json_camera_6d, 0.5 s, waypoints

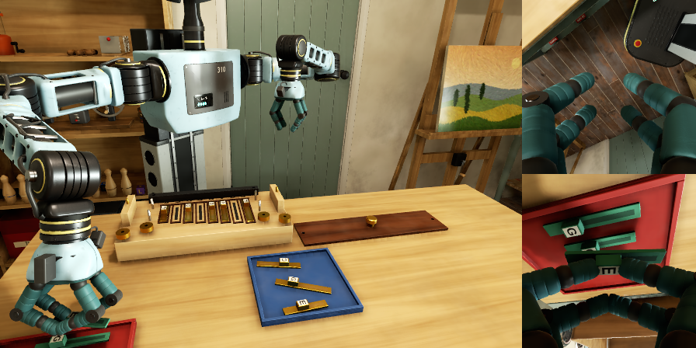R -268 221 439, -2 100 5, 100 2 -1, 13, tips 19 -14 107, 19 14 108, -19 4 107, -19 -5 107. L 83 -149 969, -1 92 40, -92 -16 36, 26, tips 19 21 131, 19 -21 131, -19 -21 131, -19 20 131. Base. Camera 442, 1 -92 -40
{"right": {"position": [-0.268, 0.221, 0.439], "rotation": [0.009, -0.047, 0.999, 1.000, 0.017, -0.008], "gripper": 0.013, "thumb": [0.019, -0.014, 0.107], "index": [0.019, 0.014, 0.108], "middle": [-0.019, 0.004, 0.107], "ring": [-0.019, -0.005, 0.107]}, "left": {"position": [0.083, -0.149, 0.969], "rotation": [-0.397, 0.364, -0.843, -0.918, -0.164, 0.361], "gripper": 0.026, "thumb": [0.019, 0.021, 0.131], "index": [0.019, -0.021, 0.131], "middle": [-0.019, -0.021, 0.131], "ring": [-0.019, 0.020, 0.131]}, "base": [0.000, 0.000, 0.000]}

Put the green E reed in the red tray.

{"right": {"position": [-0.275, 0.289, 0.405], "rotation": [-0.199, -0.026, 0.980, 0.977, -0.077, 0.196], "gripper": 0.000, "thumb": [0.019, 0.001, 0.095], "index": [0.019, -0.008, 0.084], "middle": [-0.019, -0.016, 0.084], "ring": [-0.019, 0.015, 0.084]}, "left": {"position": [0.083, -0.149, 0.969], "rotation": [-0.397, 0.364, -0.843, -0.918, -0.165, 0.361], "gripper": 0.026, "thumb": [0.019, 0.022, 0.131], "index": [0.019, -0.021, 0.131], "middle": [-0.019, -0.020, 0.130], "ring": [-0.019, 0.020, 0.131]}, "base": [0.000, 0.000, 0.000]}
